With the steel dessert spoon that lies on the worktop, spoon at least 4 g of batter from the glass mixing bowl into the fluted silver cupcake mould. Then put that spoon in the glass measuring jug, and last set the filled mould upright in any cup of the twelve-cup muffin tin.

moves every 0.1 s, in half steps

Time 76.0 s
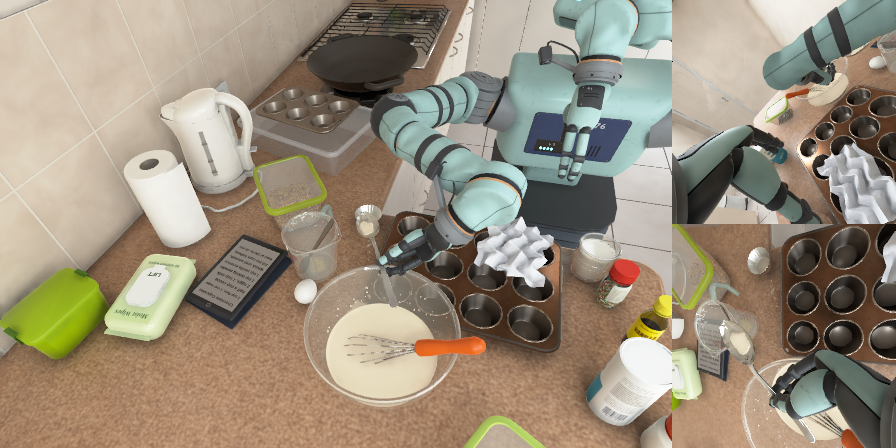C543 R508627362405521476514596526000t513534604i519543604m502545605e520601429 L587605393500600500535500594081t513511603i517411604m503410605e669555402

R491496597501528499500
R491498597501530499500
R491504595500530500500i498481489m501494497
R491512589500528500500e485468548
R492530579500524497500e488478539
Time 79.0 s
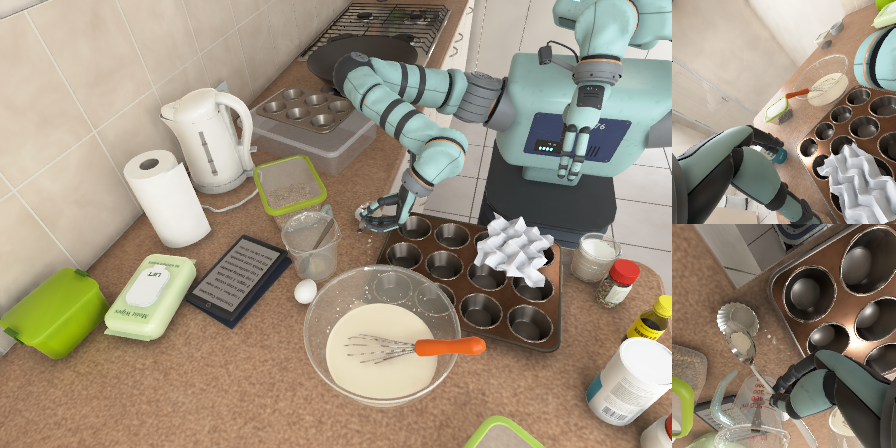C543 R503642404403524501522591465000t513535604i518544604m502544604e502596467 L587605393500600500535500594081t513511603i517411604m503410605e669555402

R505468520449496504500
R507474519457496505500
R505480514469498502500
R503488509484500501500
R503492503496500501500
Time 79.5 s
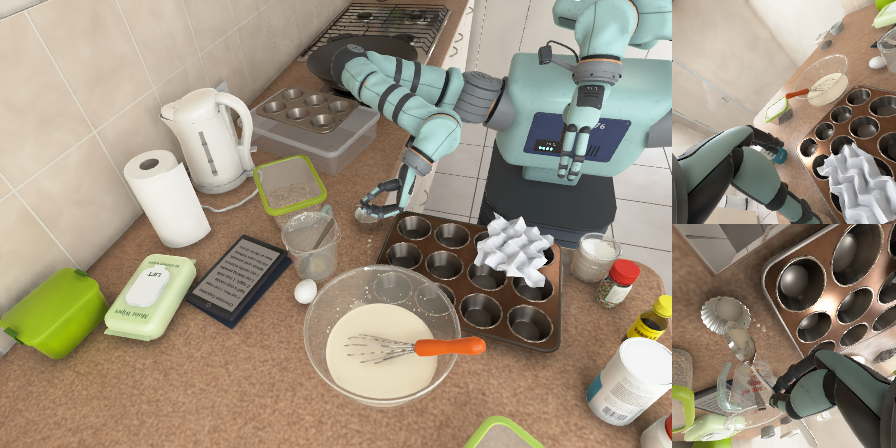C543 R503637408402520493521578440000t513535604i518544604m502544604e500597481 L587605394500600500535500594081t513511603i517411604m503410605e669555401

hold
hold
hold
hold
hold
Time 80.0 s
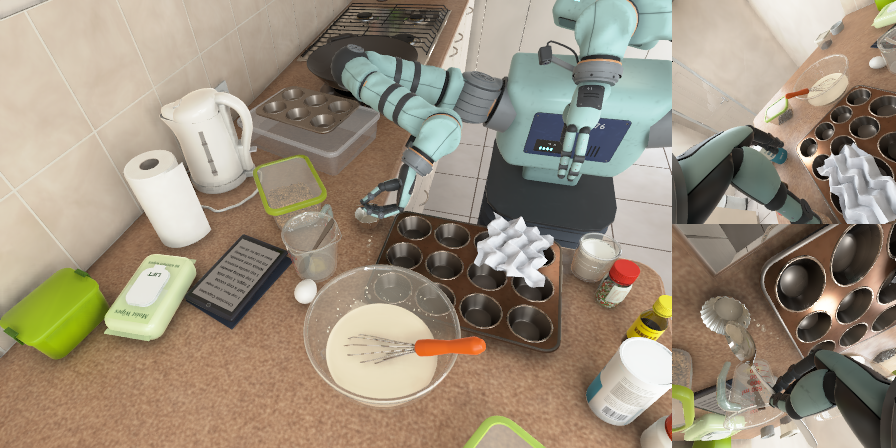C543 R503637408402520492521578440000t513535604i518544604m502544604e500597481 L587605393500600500535500594081t513511603i517411604m503410605e669555401

R503498500
R502504496513502499500
R500510492526502498500
R499518484540502498500t502525486i498481489
R499524482550504497500
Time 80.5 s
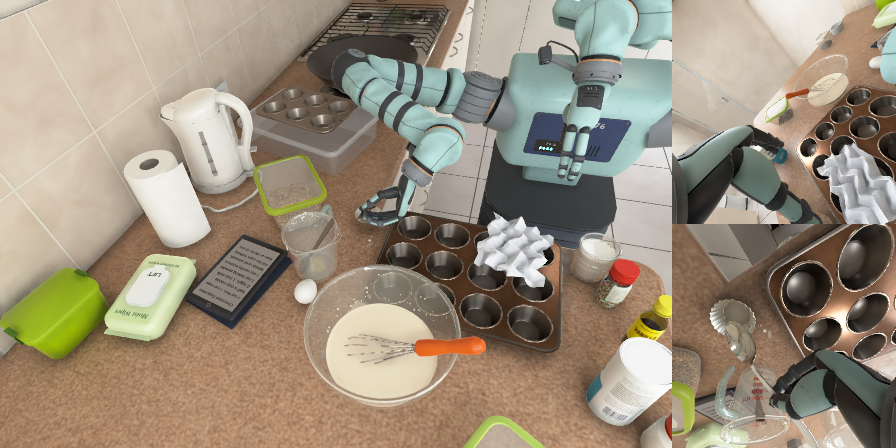C543 R503641405403523499521589460000t513534604i518544604m502544604e501597474 L587605393500600500535500594081t513511603i517411604m503410605e669555401

R500524483554504496500
R502522487555502497500
R502524493555500497500
R502524496552500497500
R503518497544502497500
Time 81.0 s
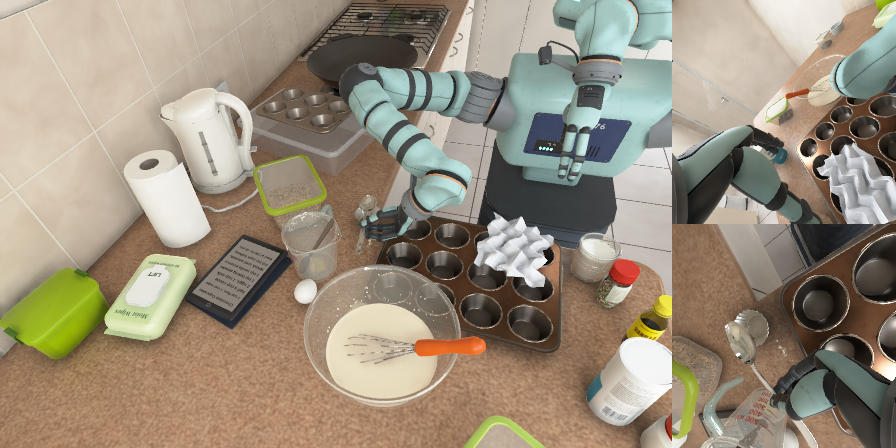C543 R502649403403523513524597508000t512534603i517544604m502544604e505596455 L587605393500600500535500594081t513511603i517411604m503410605e669555402

R504512499531502498500
R503504500516500499500
hold
hold
R503496503500500500500
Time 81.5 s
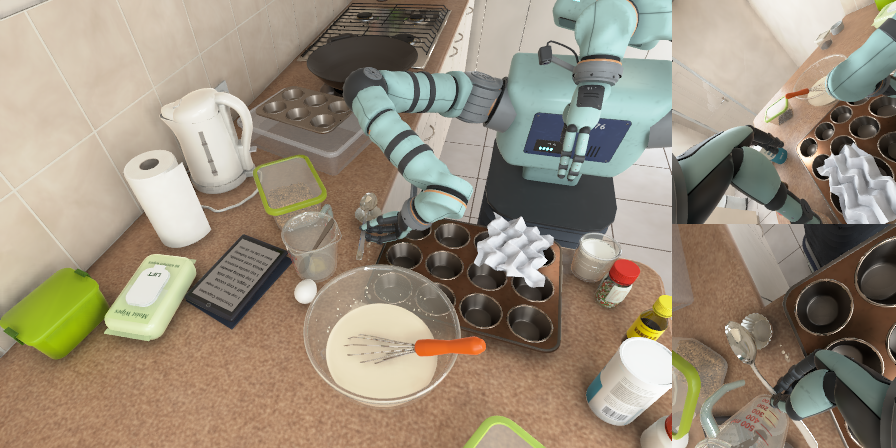C543 R502650402404522516525595518000t512534603i517544604m502544604e507596450 L587605394500600500535500594081t513511603i517411604m503410605e669555402

hold
R504496499
R504486493500498500500t502525487i499480488
R505472487500496500500
R506448475500492500500
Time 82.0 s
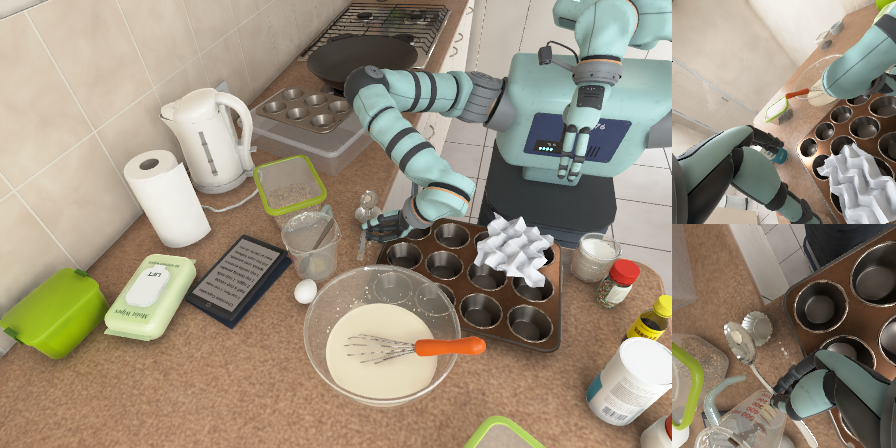C543 R503647400403522514525595519000t512534604i517543604m502544604e508595449 L587605393500600500535500594081t513511603i517411604m503410605e669555402

R508428462501488501500
R510420452501484501500
R511422442499482501500
R513436430499480501500
R513456418500476500500
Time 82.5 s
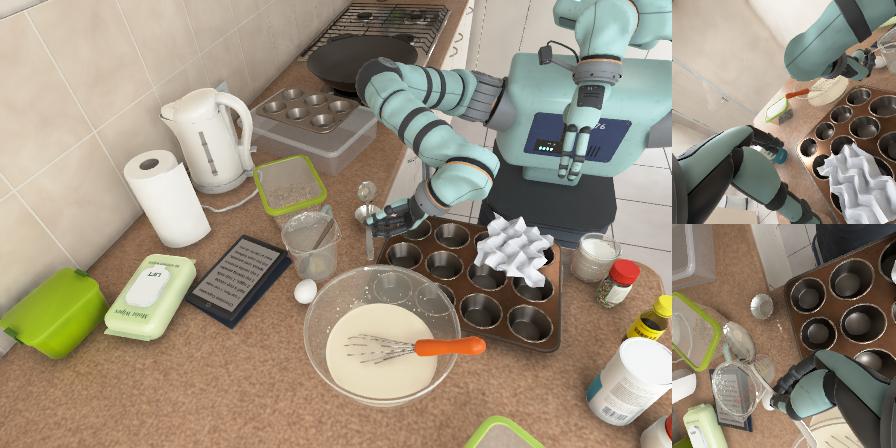C543 R505628383403522498521595523000t512534604i517543604m502544604e514589443 L587605394500600500535500594081t513511603i517411604m503410605e669555402

R515478411500472500500
R516492407500472503500
R515496406500470503500
R515498406499470501500
R515502408499472501500
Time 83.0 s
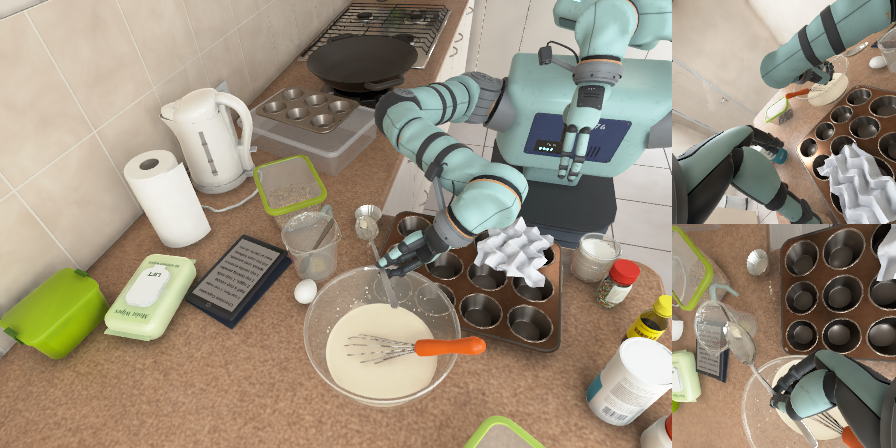C543 R508627356406523473515595528000t512534604i517543604m502544604e522598428 L587605393500600500535500594081t513511603i517411604m503410605e669555402

R515506414499472501500
R513512421499474501500
R511516434499478501500
R508514454499482501500
R506510472499488501500
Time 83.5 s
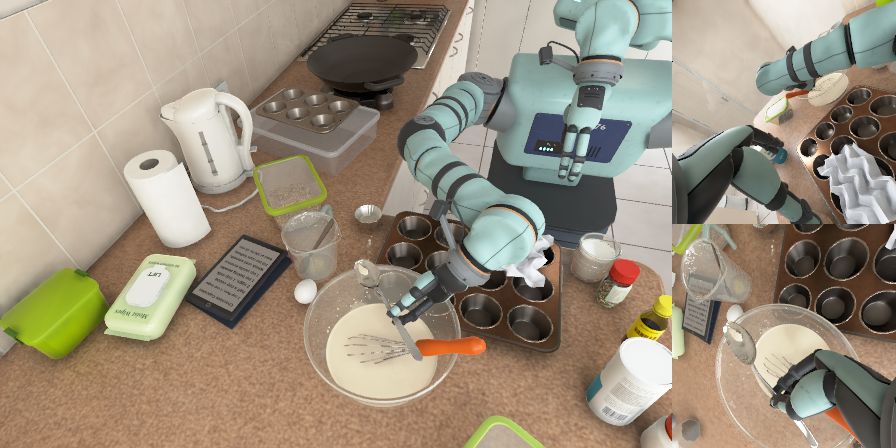C543 R511630337413523456510595530000t512534604i517543604m502544604e531607417 L587605393500600500535500594081t513511603i517411604m503410605e669555402

R503504489
hold
hold
hold
R503496503
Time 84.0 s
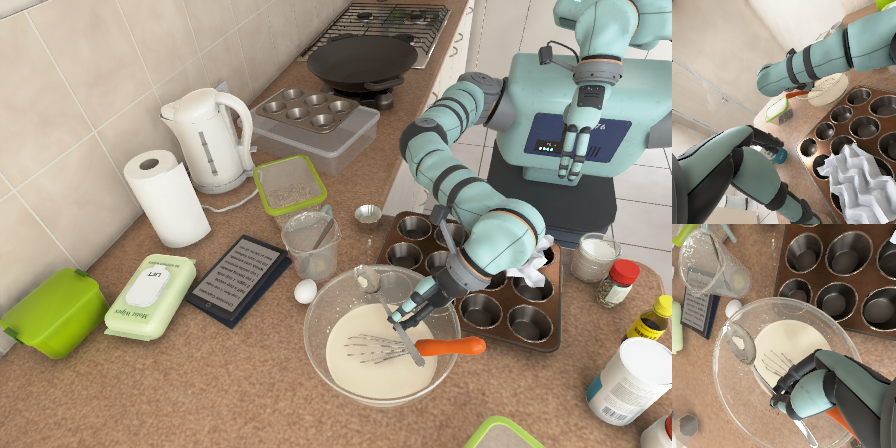C543 R511631336414522455509595530000t512534604i517543604m502544604e532608416 L587605393500600500535500594081t513511603i517411604m503410605e669555402

hold
hold
hold
hold
hold
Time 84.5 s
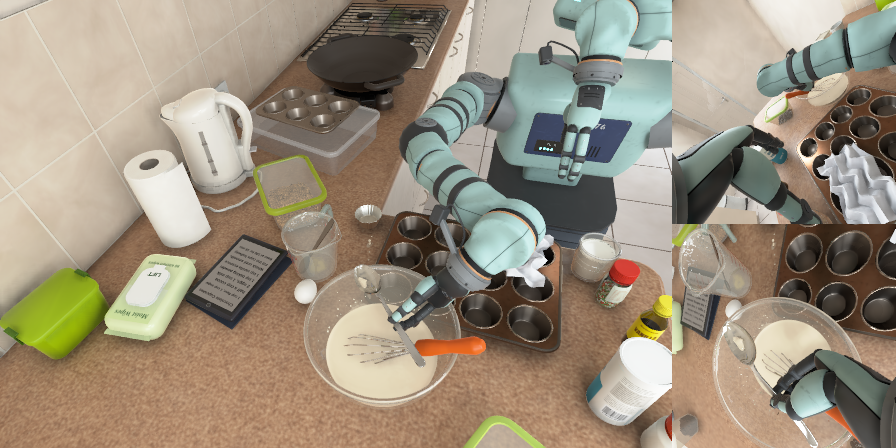C543 R511631336414522455509595530000t512534604i517543604m502544604e532608416 L587605393500600500535500594081t513511603i517411604m503410605e669555402

hold
hold
R498510507479496481500
R494524511458494462500
R491528514450492456500
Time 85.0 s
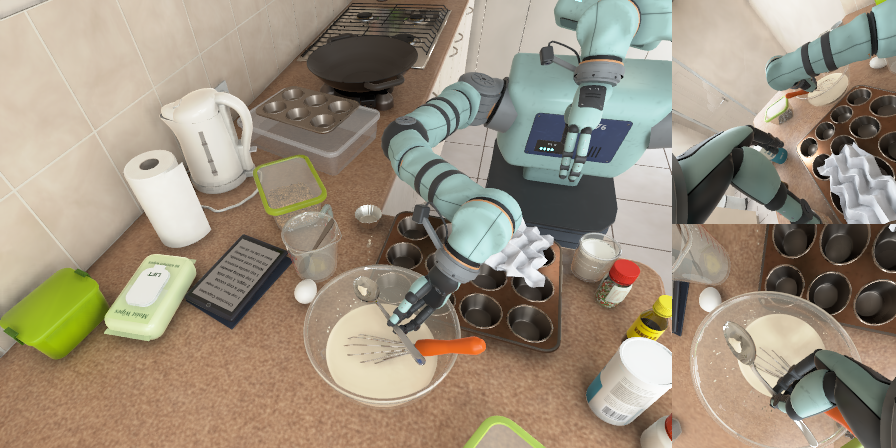C543 R510635337420527447525596511000t512534604i517543604m502544604e524610422 L587605393500600500535500594081t513511603i517411604m503410605e669555402

R491532514449490452500
R495542515436490439500
R501544518428488430500
R501524516452492455500
R500504508482496484500
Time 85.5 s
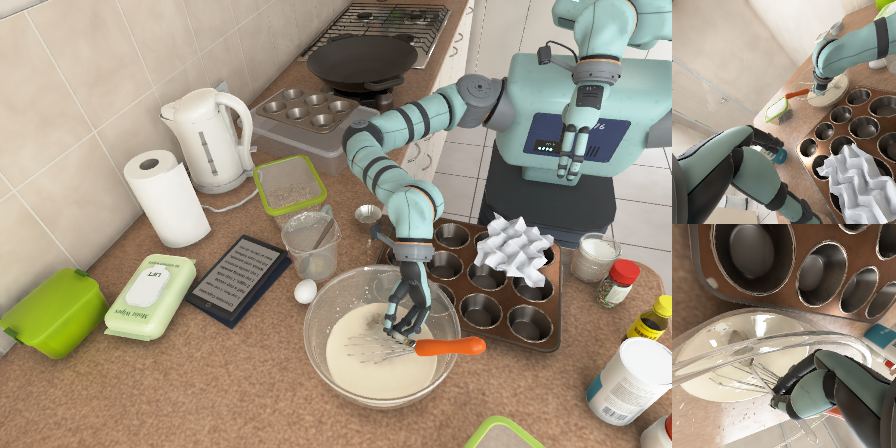C543 R510644339438530427566570473000t511534604i517543604m502545604e504623445 L586605394500600500535500594081t513511603i517411604m503410605e669555402

hold
R504500502
hold
R500496503
hold
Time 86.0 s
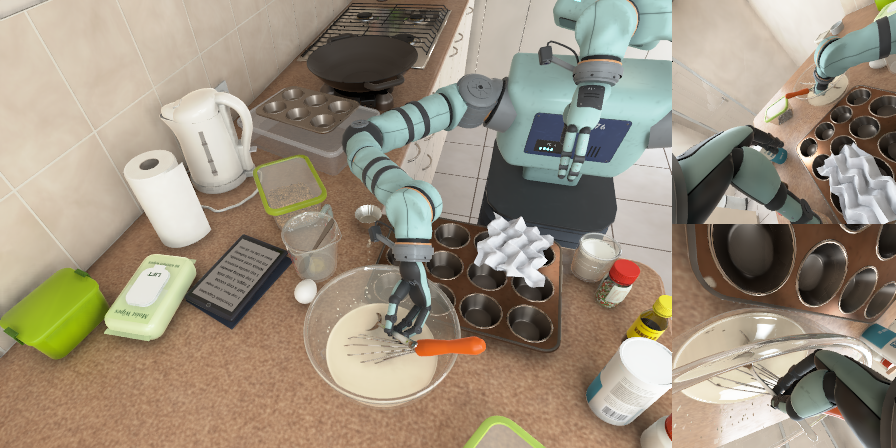C543 R510644339439530427566570473000t511534604i517543604m502545605e504624445 L587605393500600500535500594081t513511603i517411604m503410605e669555402

R501494501506502506500
R502476493535506533500
R503452486566510564500
R515436481580512578500
R522432482579512577500
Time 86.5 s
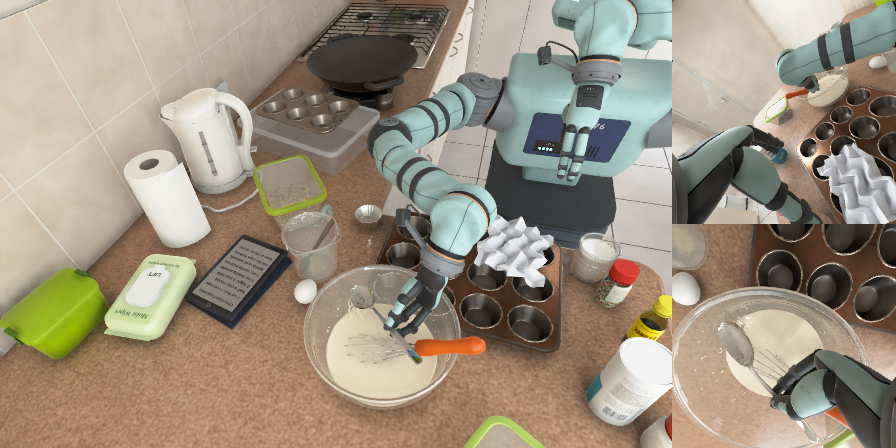C543 R510635336421527446526596511000t511534604i517543604m502545604e518613427 L587605393500600500535500594081t513511603i517411604m503410605e669555402

R519450491555510555500
R510476502526506527500
R503492506510502510500
hold
hold
